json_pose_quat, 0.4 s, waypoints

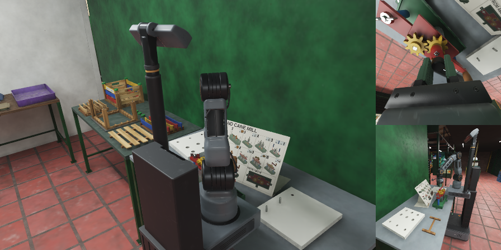R 285 256 246, 0 -1 -100, 75 -66 0, 27. Base. Camera -556 -663 918, 55 73 -40, 78 -62 -7
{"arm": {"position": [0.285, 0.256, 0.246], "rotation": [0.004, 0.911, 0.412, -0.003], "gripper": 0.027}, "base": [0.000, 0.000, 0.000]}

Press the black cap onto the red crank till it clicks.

{"arm": {"position": [0.284, 0.259, 0.244], "rotation": [0.001, 0.910, 0.414, -0.003], "gripper": 0.017}}
